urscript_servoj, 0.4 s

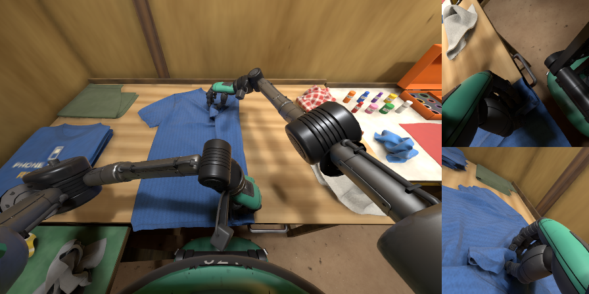R joints 75 -3 -35 17 88 -58 -70, 685 35 858, 5 38 -92, 43 83 36, 18, tips 14 29 125, 21 61 125, 4 63 126, -12 62 121, -27 63 110. L joints 57 26 -76 131 57 -87 4, 243 -39 854, 0 27 -96, 1 96 27, 19, tips 14 -29 125, 21 -63 125, 4 -64 125, -12 -63 121, -27 -65 109. Torso joints 237. Base. Head 0 46. Camera 137 0 1279, 60 0 -80, 0 -100 0
servoj([1.3147, -0.0540, -0.6053, 0.3050, 1.5423, -1.0080, -1.2194]) # right
rq_move(208) # right
set_thumb([0.014, 0.029, 0.125]) # right
set_index([0.021, 0.061, 0.125]) # right
set_middle([0.004, 0.063, 0.126]) # right
set_ring([-0.012, 0.062, 0.121]) # right
set_little([-0.027, 0.063, 0.110]) # right
servoj([0.9979, 0.4619, -1.3230, 2.2925, 0.9944, -1.5216, 0.0757]) # left
rq_move(203) # left
set_thumb([0.014, -0.029, 0.125]) # left
set_index([0.021, -0.063, 0.125]) # left
set_middle([0.004, -0.064, 0.125]) # left
set_ring([-0.012, -0.063, 0.121]) # left
set_little([-0.027, -0.065, 0.109]) # left
set_torso([0.237])
set_base([0.000, 0.000, 0.0000])
set_head([-0.0003, 0.7980])

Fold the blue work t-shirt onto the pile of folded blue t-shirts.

servoj([1.3037, -0.0527, -0.5998, 0.3212, 1.5451, -0.9903, -1.2303]) # right
rq_move(189) # right
set_thumb([0.015, 0.026, 0.125]) # right
set_index([0.021, 0.068, 0.125]) # right
set_middle([0.004, 0.068, 0.126]) # right
set_ring([-0.012, 0.069, 0.121]) # right
set_little([-0.027, 0.071, 0.110]) # right
servoj([1.0150, 0.4388, -1.3321, 2.2777, 1.0041, -1.5626, 0.0895]) # left
rq_move(180) # left
set_thumb([0.015, -0.024, 0.124]) # left
set_index([0.021, -0.070, 0.125]) # left
set_middle([0.004, -0.070, 0.125]) # left
set_ring([-0.012, -0.071, 0.121]) # left
set_little([-0.027, -0.072, 0.109]) # left
set_head([-0.0003, 0.7961])
